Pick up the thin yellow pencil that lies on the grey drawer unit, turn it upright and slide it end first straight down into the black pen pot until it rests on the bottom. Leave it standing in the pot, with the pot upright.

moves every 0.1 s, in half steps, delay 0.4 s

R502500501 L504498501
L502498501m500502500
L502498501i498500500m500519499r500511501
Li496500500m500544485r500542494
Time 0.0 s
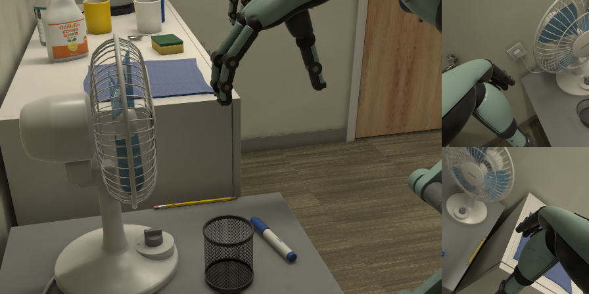C525 R527555501500600501403500477096t515488623i521606624m504606625r487607622e573541580 L520551396499600500597501523096t515512623i521394624m504394625r487393622e595536346

Li495500500m501556462r502564467
Lm502542456r503552448
Li498500500m502519468r503525455
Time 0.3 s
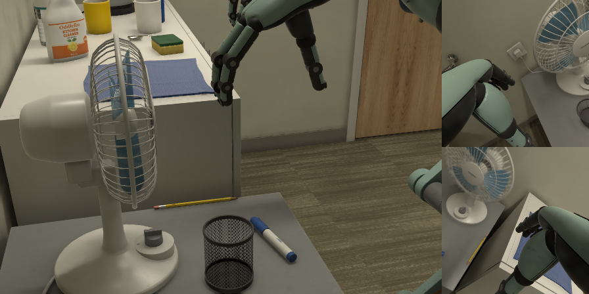C525 R527555501500600501403500477096t515488623i521606624m504606625r487607622e573542580 L520551396500600500597501523096t515512623i521394624m504394625r487393622e595536346

Lr501504475
Lm501502493
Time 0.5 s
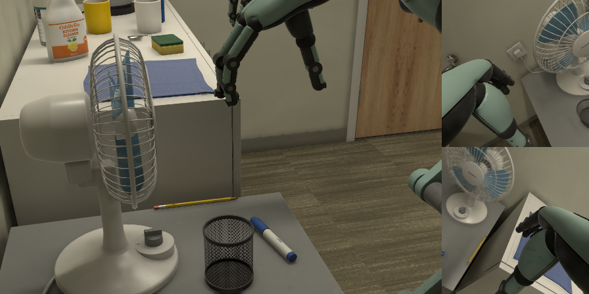C525 R527555501500600501403500477096t515488623i521606624m504606625r487607622e573542580 L520551396500600500597501523092t515512623i519394624m504415623r487408622e595536346

Li499500500m500500495r500500496
L500508518498506500500t500497501i500504501
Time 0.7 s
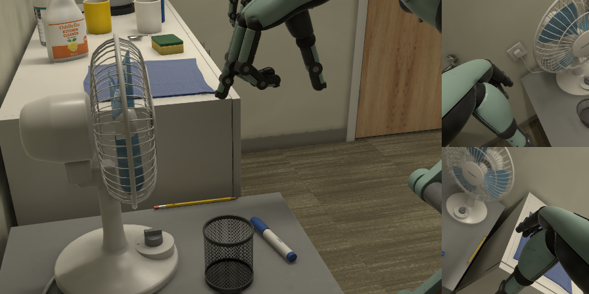C525 R527555501500600501403500477096t515488623i521606624m504606625r487607622e573542580 L520551396500600500597501523073t515512623i516395624m505452592r489456592e595536346

L496522544499518502500t500493501i500507501
L492536570497528503500t500490501i500510501
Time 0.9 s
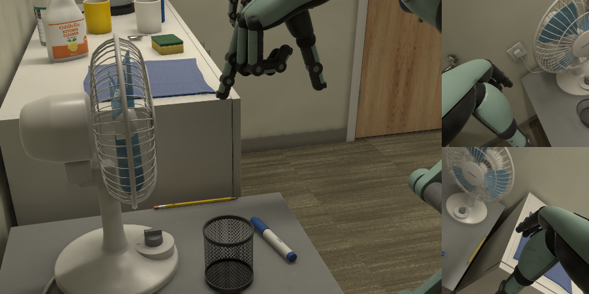C525 R527555501500600501403500477096t515488623i521606624m504606625r487607622e573542580 L520551396500600500597501523071t515512623i516395624m506456579r490460570e595536346

L490546585497534503500t500489500i500510500
L490550593497536503500t500491499i500510496
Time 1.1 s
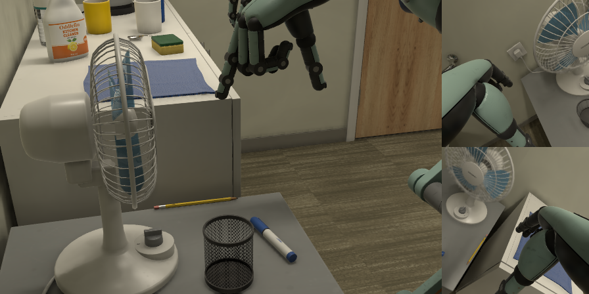C525 R527555501500600501403500477096t515488623i521606624m504606625r487607622e573542580 L520551396499600500597501523071t515512623i515395624m506457575r490460567e595537346

L490554593497536503500t500491495i500510491
L490554593497536503500t500489488i500510486e464530548
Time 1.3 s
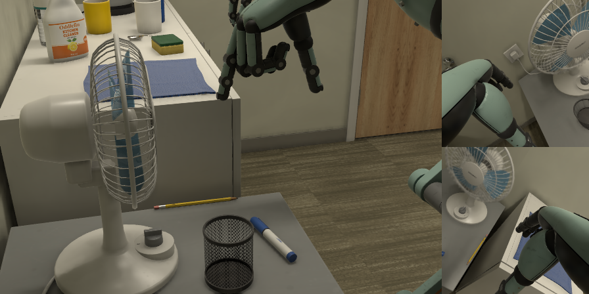C525 R527555501500600501403500477096t515488623i521606624m504606625r487607622e573542580 L519553400499600499598501518067t515509624i515399625m506456574r490460566e594538347

L487556592497536503500t500488484i500509486e466532547
L489556591497536503500t501490487i501509491e469532549
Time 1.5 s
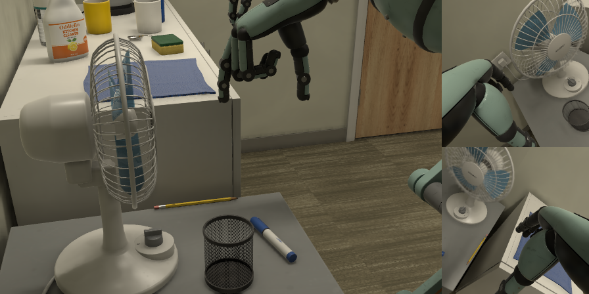C525 R527555501500600501403500477096t515488623i521606624m504606625r487607622e573542580 L518558409498600497600502506056t515502624i515406625m506456574r490460566e591540350

L491560589495538503500t501491492i502510496
L490560587495538503500t501491497i501510499
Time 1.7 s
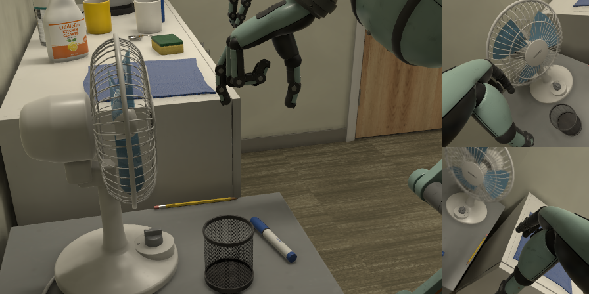C525 R527555501500600501403500477096t515488623i521606624m504606625r487607622e573542580 L516564419497600496600503492046t515496623i515413621m506456574r490460566e587543355

L490560587497536505500t501490499i501505500
L490562585497536505500t501491500i501505500
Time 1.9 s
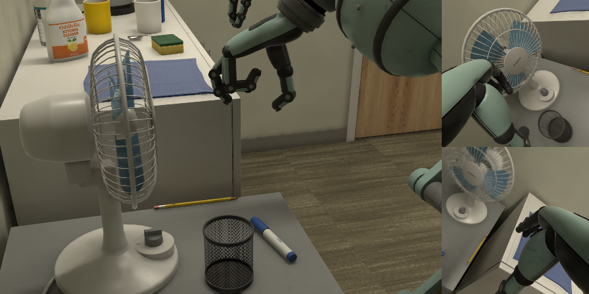C525 R527555501500600501403500477096t515488623i521606624m504606625r487607622e573541580 L515570428495600495598504479035t516488614i515420611m506456574r490460566e584546359

L491562580497538503500t500499500i500501499
L492566578497538503500t500499499i501507498m500500498r500499498
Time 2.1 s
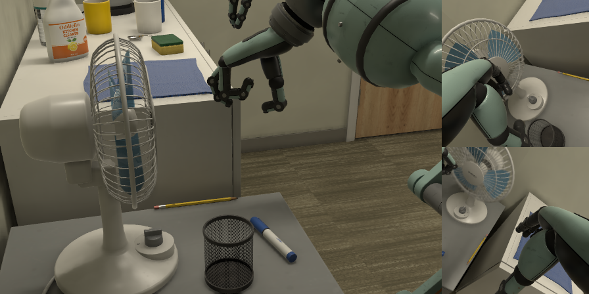C525 R527555501500600501403500477096t515488623i521606624m504606625r487607622e573542579 L513577438494600494594504466027t516483607i516426608m506456574r490460566e581549364

L491566574497538503500t499505500i500502500m500501500r500499500
L492566570497538503500t500501500m500500501e489532558
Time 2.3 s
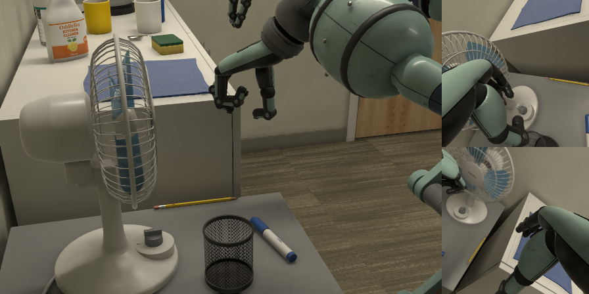C525 R527555501500600501403500477096t515488623i521606624m504606625r487607622e573542579 L512583447492599493588504453018t517477606i517431607m506456574r490460566e579552370

L493566563497536505500t500497500m500500501r500500501
L496566559497536505500t501494499i501505499m500500499r500500499
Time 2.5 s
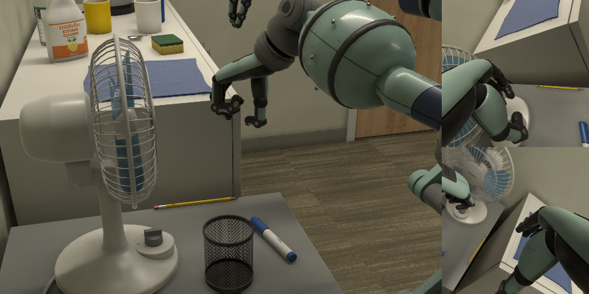C525 R527555501500600501403500477096t515488623i521606624m504606625r487607622e573542579 L510590456490599493581504442013t517473606i518433607m506456574r490460566e577556375

R504498499 L497568554497538503500t500499500i500500501m500499500r500501500
L497566546497538503500t500500501m500500501e498526558
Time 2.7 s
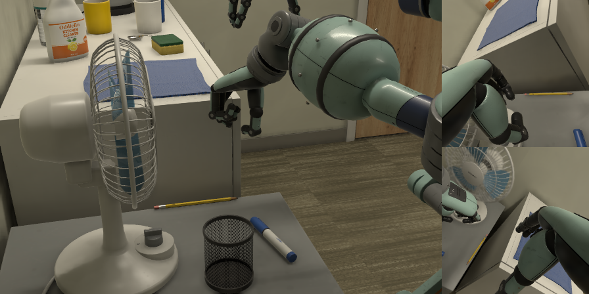C525 R527555501500600501403500477096t515488623i521606624m504606625r487607622e573542579 L509597463488599493572504431013t517474606i518436606m506457573r490460565e575560381

L499568539497538503500t500500501m500500501e498518558
L500564533497536505500e502524557
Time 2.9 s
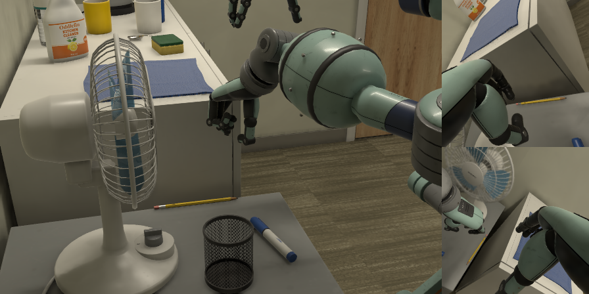C525 R527555501500600501403500477096t515488623i521606624m504606625r487607622e573541580 L508604470486599493562503422014t517475606i518435607m506457574r490459566e574562387

L502562526497534505500
L502562518497526503500
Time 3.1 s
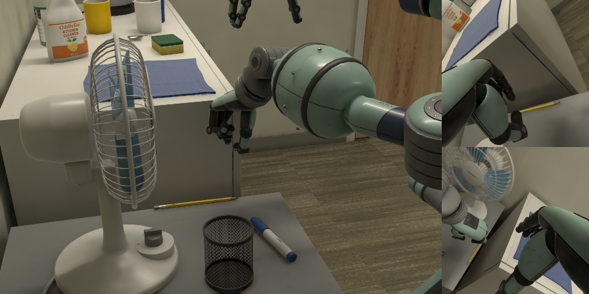C525 R527555501500600501403500477096t515488623i521606624m504606625r487607622e573542580 L507612476484598493551502414009t517471606i518437607m506457573r490460566e574566392

L503558512
L505540505500504500500
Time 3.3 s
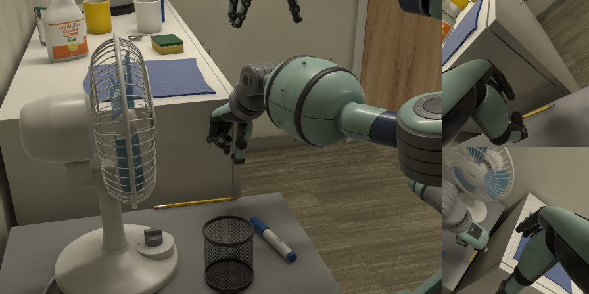C525 R527555501500600501403500477096t515488623i521606624m504606625r487607622e573541580 L506621481482598494535501406011t517472607i518435608m506457575r490460566e574568400

L506518501
hold
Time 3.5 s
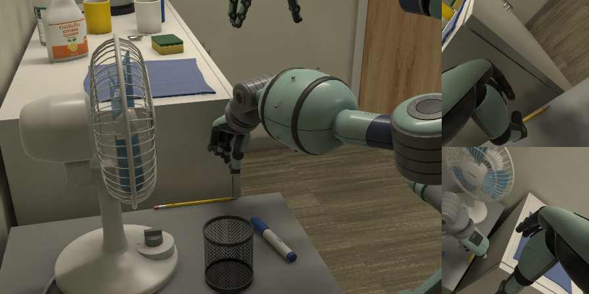C525 R527555501500600501403500477096t515488623i521606624m504606625r487607622e573541580 L506626483480598495526501403010t517471607i518435608m506457575r490460566e574570402

hold
hold
